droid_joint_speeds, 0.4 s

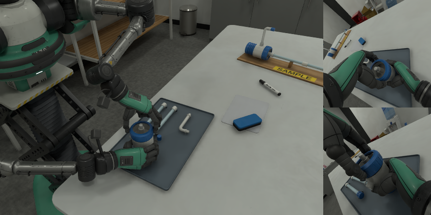R joints 22 25 -35 89 96 -33 4, 492 33 52, -18 93 -34, 98 19 2, 43, tips 14 17 123, 21 76 124, 4 75 125, -13 80 121, -27 84 109. L joints 98 20 -102 102 56 -94 120, 495 16 129, -2 -5 -100, -83 -56 4, 72, tips 15 -3 125, 24 -90 125, 6 -90 125, -10 -40 66, -21 -39 59. Torso joints 230. Base. Camera 858 -426 667, -42 66 -63, 86 51 -4

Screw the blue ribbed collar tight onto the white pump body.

[0.00, 0.00, 0.00, 0.01, -0.01, 0.00, 0.01, 0.70, 0.000, 0.000, 0.000, 0.000, 0.000, 0.000, 0.000, 0.000, 0.000, 0.000, 0.000, 0.000, 0.000, 0.000, 0.000, -0.08, -0.36, 0.10, -0.58, 0.41, -0.49, 0.83, 0.47, 0.002, -0.041, -0.001, -0.002, 0.023, 0.000, 0.000, 0.019, -0.004, 0.000, 0.000, -0.003, 0.000, 0.000, -0.003, -0.001, 0.000, 0.000, 0.000]
